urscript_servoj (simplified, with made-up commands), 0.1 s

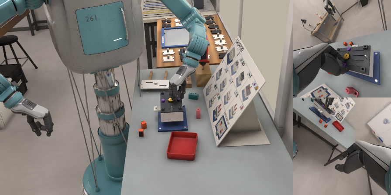R joints 50 73 -74 98 103 -37 -48, 413 -342 952, 0 0 -100, 58 82 0, 10, tips 15 29 125, 15 64 125, 7 44 74. L joints 15 41 -30 103 66 -64 -45, 381 198 903, 0 0 -100, -33 94 0, 10, tips 16 -30 125, 16 -66 125, 6 -44 70. Torso joints 436. Base. Camera 1409 -335 1599, -80 31 -51, 40 91 -9
right: servoj([0.8653, 1.2782, -1.2891, 1.7029, 1.8022, -0.6417, -0.8356])
right: rq_move(229)
right: set_thumb([0.015, 0.029, 0.125])
right: set_index([0.015, 0.064, 0.125])
right: set_middle([0.007, 0.044, 0.074])
left: servoj([0.2572, 0.7179, -0.5186, 1.8032, 1.1592, -1.1188, -0.7838])
left: rq_move(228)
left: set_thumb([0.016, -0.030, 0.125])
left: set_index([0.016, -0.066, 0.125])
left: set_middle([0.006, -0.044, 0.070])
set_torso([0.436])
set_base([0.000, 0.000, 0.0000])

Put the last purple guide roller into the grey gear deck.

right: set_thumb([0.016, 0.030, 0.125])
right: set_index([0.016, 0.064, 0.125])
left: servoj([0.2573, 0.7174, -0.5189, 1.8019, 1.1592, -1.1183, -0.7848])
left: rq_move(224)
left: set_thumb([0.015, -0.029, 0.125])
left: set_index([0.015, -0.068, 0.125])
left: set_middle([0.006, -0.044, 0.069])
